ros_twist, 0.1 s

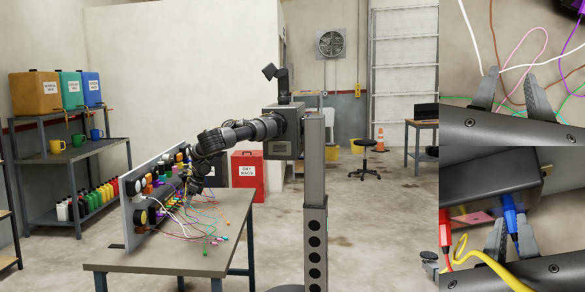R 697 -71 894, 62 8 -78, 13 -99 0, 15. L 459 419 985, 41 11 -90, 26 -97 0, 33. Base. Camera -305 2064 1584, 33 -93 -17, -94 -32 -5

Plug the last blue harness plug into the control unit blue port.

right_twist: {linear: {x: 0.000, y: 0.000, z: 0.000}, angular: {x: 0.00, y: 0.00, z: 0.00}}
right_gripper: {position: 0.008}
left_twist: {linear: {x: 0.000, y: 0.000, z: 0.000}, angular: {x: 0.00, y: 0.00, z: 0.00}}
left_gripper: {position: 0.033}
cmd_vel: {linear: {x: 0.000, y: 0.000}, angular: {z: 0.00}}
